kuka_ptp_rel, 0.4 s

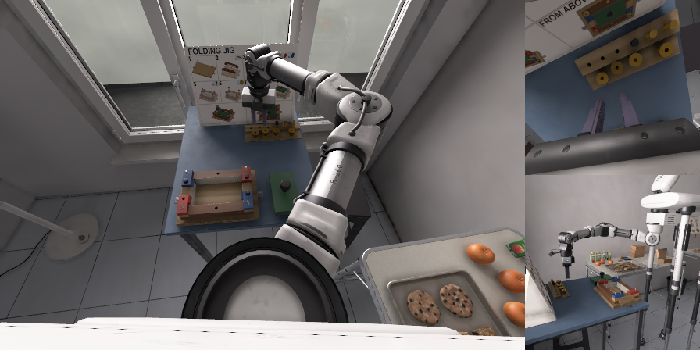R joints 35 97 -97 76 -81 85 -135, 849 27 111, 0 0 -100, -8 -100 0, 27. Torso joints 619. Base. Head 1 55. Camera 242 1 620, 58 1 -82, 2 -100 0

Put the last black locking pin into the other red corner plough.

PTP_REL {A1 -6.61, A2 -2.50, A3 -0.79, A4 -23.62, A5 0.01, A6 1.98, A7 -13.75}
